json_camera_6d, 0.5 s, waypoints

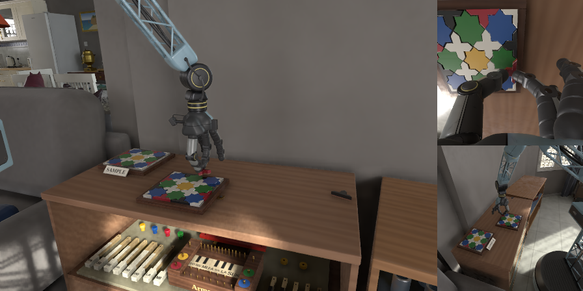R -58 60 968, 3 95 31, 43 -29 85, 6, tips 0 -15 176, 30 94 176, 0 14 178, -30 94 176. Base. Camera 422, -4 -95 -31
{"arm": {"position": [-0.058, 0.060, 0.968], "rotation": [-0.901, -0.104, 0.422, 0.433, -0.290, 0.853], "gripper": 0.006, "thumb": [0.000, -0.015, 0.176], "index": [0.030, 0.094, 0.176], "middle": [0.000, 0.014, 0.178], "ring": [-0.030, 0.094, 0.176]}, "base": [0.000, 0.000, 0.000]}

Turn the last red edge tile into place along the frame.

{"arm": {"position": [-0.049, 0.063, 0.968], "rotation": [-0.932, -0.077, 0.354, 0.360, -0.306, 0.881], "gripper": 0.000, "thumb": [0.000, -0.007, 0.172], "index": [0.030, 0.094, 0.176], "middle": [0.000, 0.000, 0.172], "ring": [-0.030, 0.094, 0.176]}, "base": [0.000, 0.000, 0.000]}
